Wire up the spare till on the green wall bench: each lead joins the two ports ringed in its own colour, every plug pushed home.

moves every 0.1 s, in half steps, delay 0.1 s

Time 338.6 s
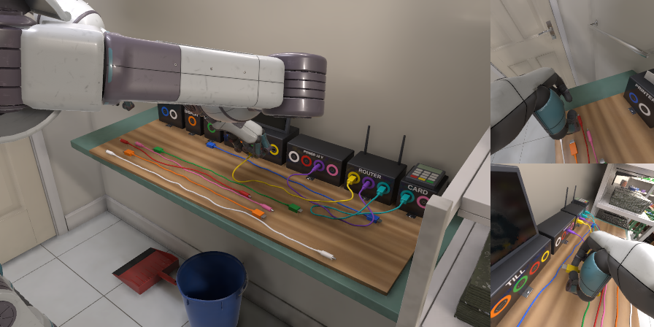C530 R507663540519594528583500443002t524542632i527574635m508556579e521575448 L400644589515596524582501443011t524464633i526419635m508446593e322537584

R519520514498524499500
hold
R500500500500502500500
Rt503515493i504484491m500500499
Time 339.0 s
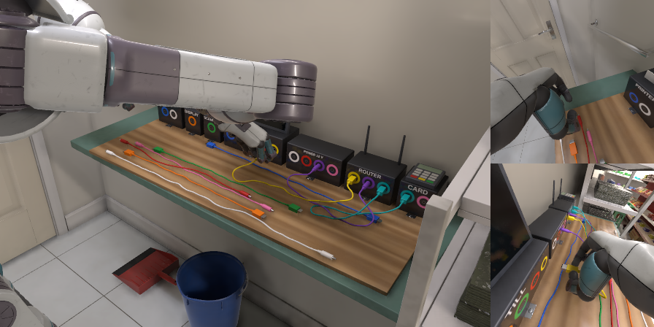C530 R511666542522595523573499432002t524542632i527574635m508556579e519578451 L400645589515596523582501443011t524464633i526419635m508446593e322537584

Rt502511495i502487493m500501498
Rt502507497i501491495
Rm500500499
Ri501492495m500499501
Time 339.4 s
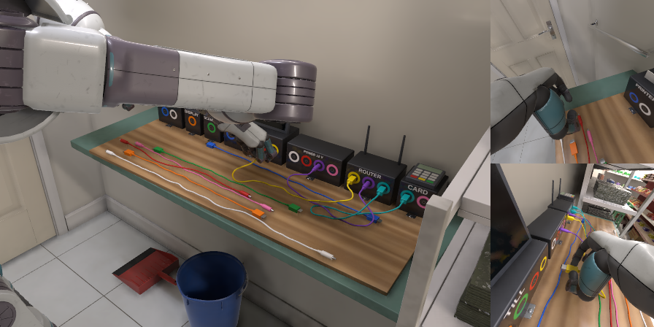C530 R510666542522595524573500432003t525542633i527573635m508557577e519578451 L400644589515596524582501443011t524464633i526419635m508446593e322537584

hold
hold
hold
hold
